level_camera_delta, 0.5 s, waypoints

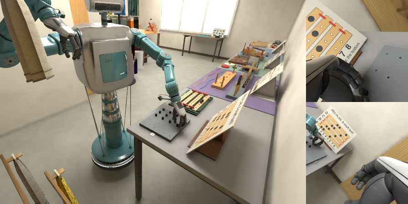R -328 163 638, 0 100 0, 88 0 -48, 33, tips 15 23 124, 24 71 125, 6 70 125. L 174 573 736, -1 100 1, -57 -1 82, 26, tips 15 -26 125, 24 -67 126, 6 -67 126. Base. Camera 595, 2 50 86, 100 -4 0

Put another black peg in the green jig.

R500500500500500500499t500500500 L500505500500500500488t500493500i500506500m500506500 B500500500
